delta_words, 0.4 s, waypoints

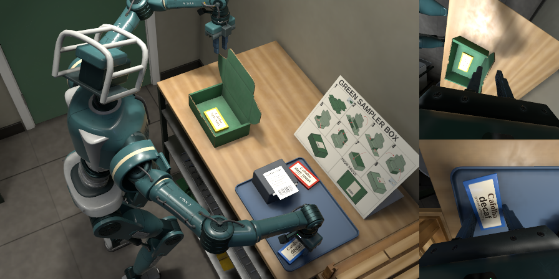R 340 1473 639, 0 100 1, -65 0 76, 56. L 79 1258 1343, 5 99 -13, 76 4 65, 30. Base. Camera 1490, 2 81 59, 100 -3 0

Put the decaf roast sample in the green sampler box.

R up 49 close 10 L right 0 B500500500
